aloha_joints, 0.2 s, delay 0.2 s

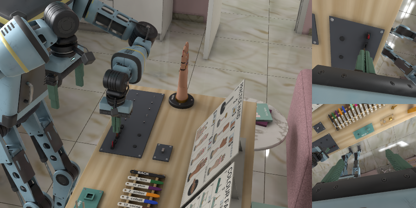R joints 125 59 -78 106 -70 115 -128, 401 -322 429, 0 0 -100, 0 -100 0, 110. L joints 81 18 -91 106 66 -88 9, 363 22 61, 0 0 -100, -98 -19 0, 1. Torso joints 488. Base. Camera 1004 -1189 1100, -31 77 -56, 92 39 3
[1.410, 0.319, -1.592, 1.846, 1.153, -1.532, 0.157, 0.01, 2.181, 1.026, -1.361, 1.843, -1.225, 2.006, -2.227, 1.00, 0.488, 0.000, 0.000, 0.000]

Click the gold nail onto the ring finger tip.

[1.493, 0.523, -1.504, 1.968, 1.271, -1.588, 0.052, 0.00, 2.181, 1.027, -1.361, 1.843, -1.225, 2.006, -2.227, 1.00, 0.488, 0.000, 0.000, 0.000]
